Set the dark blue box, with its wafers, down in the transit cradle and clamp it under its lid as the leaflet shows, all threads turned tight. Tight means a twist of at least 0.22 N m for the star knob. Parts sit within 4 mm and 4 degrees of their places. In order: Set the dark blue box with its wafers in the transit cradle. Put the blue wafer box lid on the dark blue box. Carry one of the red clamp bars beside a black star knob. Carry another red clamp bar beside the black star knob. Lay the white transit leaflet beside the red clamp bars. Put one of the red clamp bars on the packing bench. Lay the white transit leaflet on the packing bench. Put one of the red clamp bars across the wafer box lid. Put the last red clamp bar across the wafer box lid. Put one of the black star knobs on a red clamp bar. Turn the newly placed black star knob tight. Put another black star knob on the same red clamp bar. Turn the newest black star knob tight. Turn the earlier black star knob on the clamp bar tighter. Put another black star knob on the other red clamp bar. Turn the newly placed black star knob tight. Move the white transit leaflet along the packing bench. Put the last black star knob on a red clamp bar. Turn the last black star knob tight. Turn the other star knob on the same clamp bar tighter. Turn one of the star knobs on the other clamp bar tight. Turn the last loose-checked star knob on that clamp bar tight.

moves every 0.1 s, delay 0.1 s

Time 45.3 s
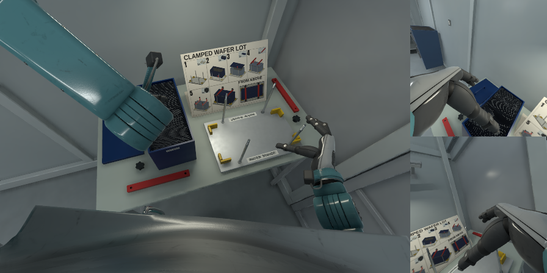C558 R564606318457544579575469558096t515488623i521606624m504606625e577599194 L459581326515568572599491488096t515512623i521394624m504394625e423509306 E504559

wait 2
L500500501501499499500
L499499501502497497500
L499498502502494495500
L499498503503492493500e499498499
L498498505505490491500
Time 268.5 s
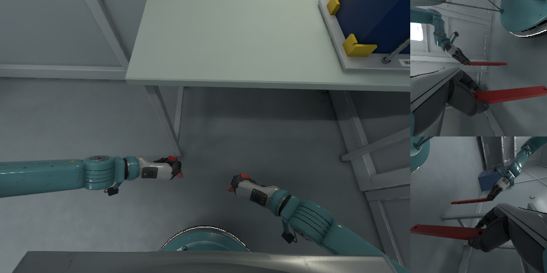C566 R530643276499581558402487516012t516528624i516566625m506545562e607585202 L472642290525577558405508531012t515472624i516435625m506455562e380566253 E500566

hold
hold
hold
hold
B500504499
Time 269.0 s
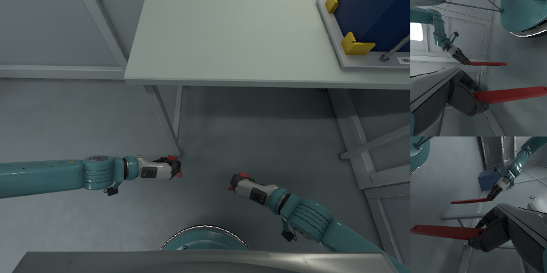C566 R530643276498581558402487515012t516528624i516566625m506545562e607585202 L472642289525577559405508530012t515472624i516435625m506455562e380566253 E500566

B500511498
B499520497
R500499500 B499528495
B499535494
B499542493
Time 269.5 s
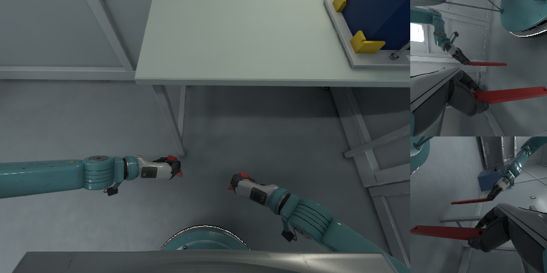C566 R530643277498581558402487515012t516528624i516566625m506545562e609585203 L472642290525577559405508530012t515472624i516435625m506455562e382566253 E500566

B499549492
B499554491
B498559490
B498563489
B498566489
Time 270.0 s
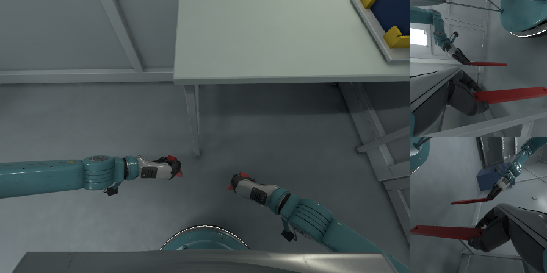C566 R530643277498581558402487515012t516528624i516566625m506545562e611585203 L472642289525577559405508530012t515472624i516435625m506455562e383566252 E500566

B499568488
B499569488
B499570488
Lt502483495 B498569488
B498568488
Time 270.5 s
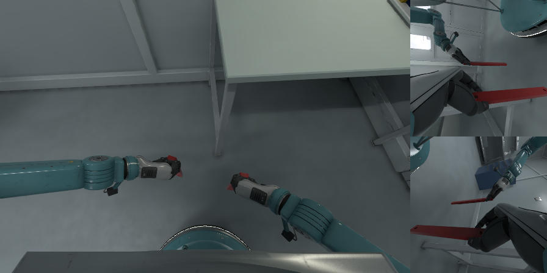C566 R530643277498581558402487515012t516528624i516566625m506545562e611585203 L472642289525577559405508530012t515472624i516435625m506455562e384566252 E500566

B498565489
B499562490
B499557490
B499552491
B499547492
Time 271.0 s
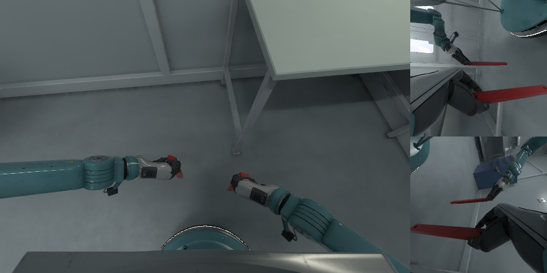C566 R530643276498581558402487515012t516528624i516566625m506545562e607585202 L472642289525577559405508530012t516472624i516435625m506455562e380566253 E500566

B499540493
Rt500516495 B499533494
B499526496
B499518497
B499509499
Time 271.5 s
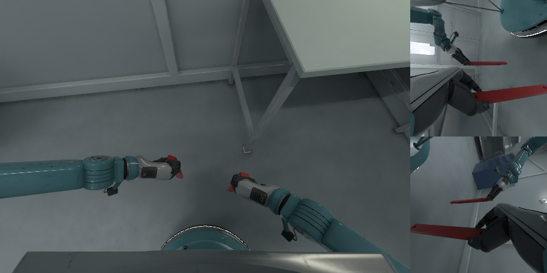C566 R530643276498581558402487515012t516528624i516566625m506545562e608585203 L472642289525577559405508530012t516472624i516435625m506455562e381566253 E500566

hold
hold
hold
hold
hold
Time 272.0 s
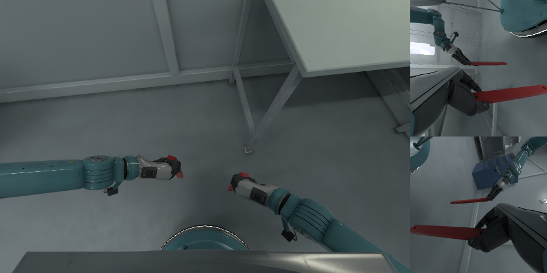C566 R530643276498581558402487515012t516528624i516566625m506545562e607585202 L472642289525577559405508530012t516472624i516435625m506455562e380566253 E500566

E512495
E535485
E565472
E596460
E623449
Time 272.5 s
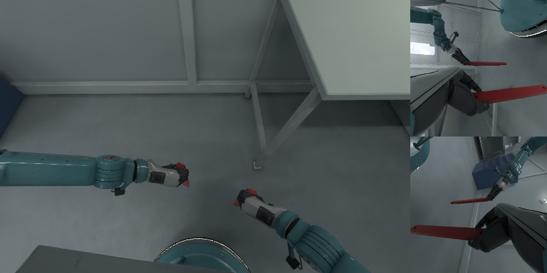C561 R537644269508581558406487532012t516528624i516566625m506545562e600586183 L482643292535577553412508546012t516472624i516435625m506455562e385567272 E510562

E643440
E655435
Lt500483495 E657434
E651437
E636443
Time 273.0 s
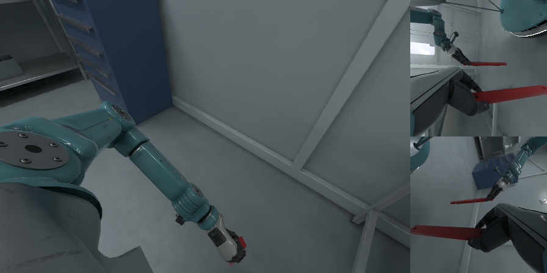C540 R552651223550581531464487592012t516528624i516566625m506545562e527594119 L534651279563577508479508597012t516472624i516435625m506455562e457574340 E560541

E613452
E584465
E550479
hold
hold
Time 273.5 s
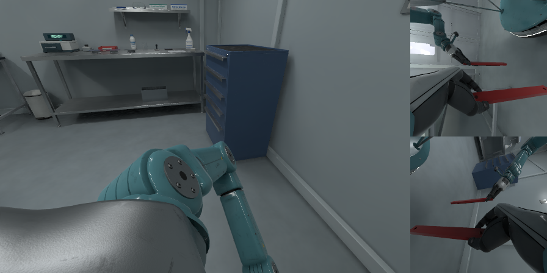C530 R545656200558581507506487599012t516528624i516566625m506545562e479598116 L553655259561577480522508597012t516472624i516435625m506455562e508579347 E585530

hold
hold
hold
hold
hold
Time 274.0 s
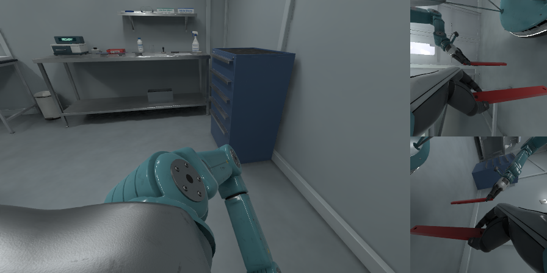C530 R545656199558581506508487599012t516528624i516566625m506545562e477598116 L554655258560577479523508597012t516472624i516435625m506455562e510579346 E586530

E493500
E478501
E457503
E434504
E411505
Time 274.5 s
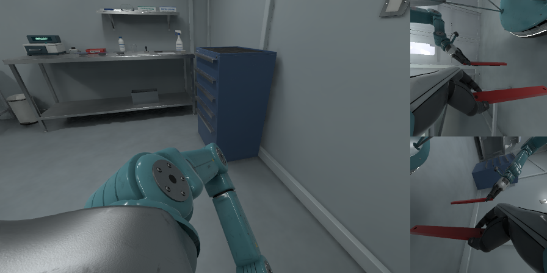C530 R548656204557581512497487599012t516528624i516566625m506545562e489598114 L550655263562577486512508599012t516472624i516435625m506455562e497579347 E579530

E390506
E372507
E355509
E341509
E330510
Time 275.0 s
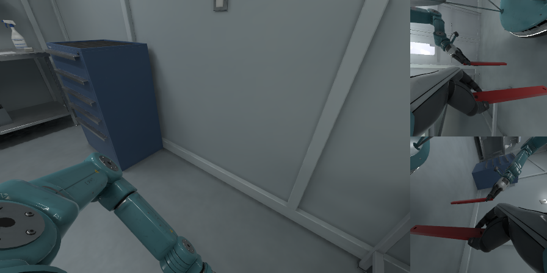C532 R551655238538581545437487577012t516528624i516566625m506545562e559597131 L516654286558577527449508586012t516472624i516435625m506455562e423578320 E542533

E323510
E318511
E317511
E319511
E325510
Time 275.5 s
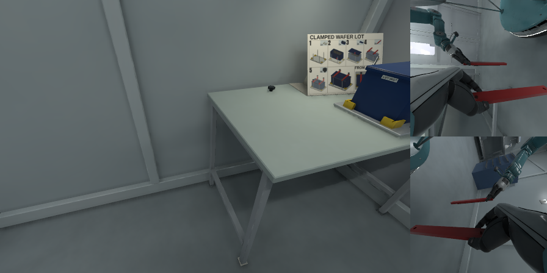C536 R518653275484581556401487490012t516528624i516566625m506545562e612596222 L459653273510577563400508506012t516472624i516435625m506455562e379577214 E486536

E334509
E346509
E360508
E378507
E398506
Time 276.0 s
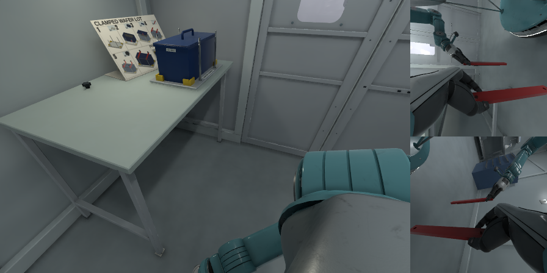C539 R472652270445581520449487415012t516528624i516566625m506545562e570594314 L438651221455577545436508423012t516472624i516435625m506455562e438575123 E432539

E420505
E443504
E466502
hold
hold
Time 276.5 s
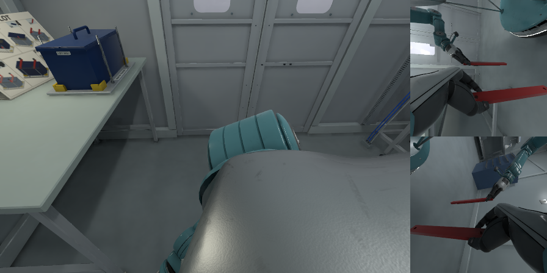C540 R460652260442581503477487404012t516528624i516566625m506545562e540594331 L443651203444577530462508408012t516472624i516435625m506455562e472575109 E415540

hold
hold
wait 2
R499505499 L500505501
R498511497 L501511503
R498514496 L501514504500499500500
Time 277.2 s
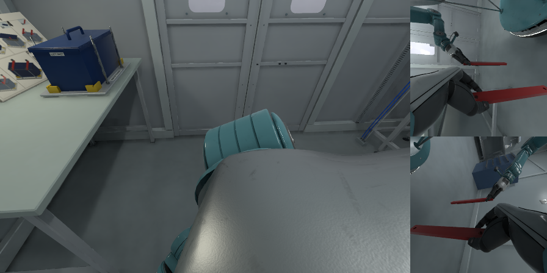C540 R460653259442581502478487403012t516528624i516566625m506545562e539594331 L443653203443577529463508407012t516472624i516435625m506455562e473575109 E414540

R498515496500499500500 L501515504
R497519495499498500500 L501520505501499500500
R496524494 L502525506501499500500
R495530493 L502530507501499500500
R495533492499499500500 L502533508501499500500
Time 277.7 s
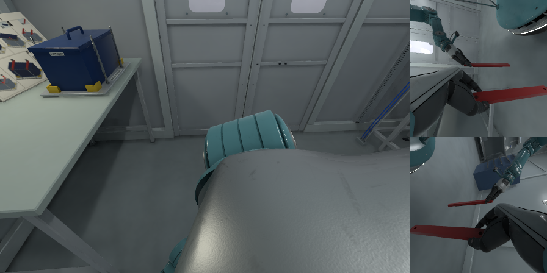C540 R458664256442581501480486403012t516528624i516566625m506545562e535598328 L443664206443577529465509407012t516472624i516435625m506455562e477584113 E414540

R494535492499498500500 L502536509501498500500
R494536492 L502537509
R494536492500498500500 L502536509500498500500
R495534491499498500500 L501534509501499500500
R495530492 L501530508501499500500
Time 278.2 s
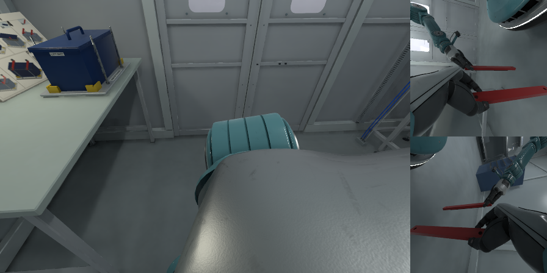C540 R455683252441581498483485403012t516528624i516566625m506545562e526605320 L444683210442577528468510406012t515472624i516435625m506455562e483598125 E414540

R496526494499499500500 L501526506500499500500
R497520495 L501520505500499500500
R498515497 L501516504500499500500
R498513497500499500500 L501513503500499500500
R499512497 L501512503
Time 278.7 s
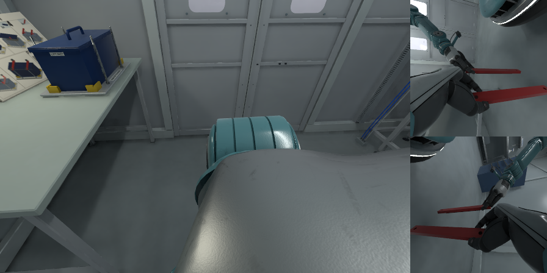C540 R453696249441581496484484403012t516528624i516566625m506545562e517610313 L444696213442576528469511406012t515472624i516435625m506455562e487606138 E414540

R499507498 L500507502
R500502499t502517495
hold
hold
hold
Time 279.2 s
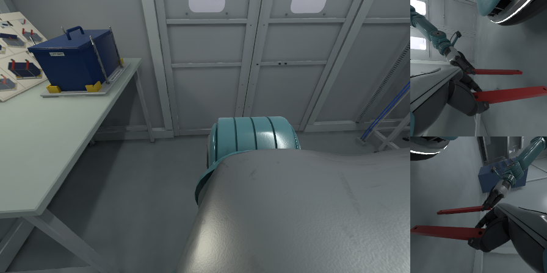C540 R452698248441581496485484402012t516528624i516566625m506545562e516610311 L444698214442576528469511406012t515472624i516435625m506455562e487607140 E414540

B500500495
B501501486
B502503475
B502505466
B502506457
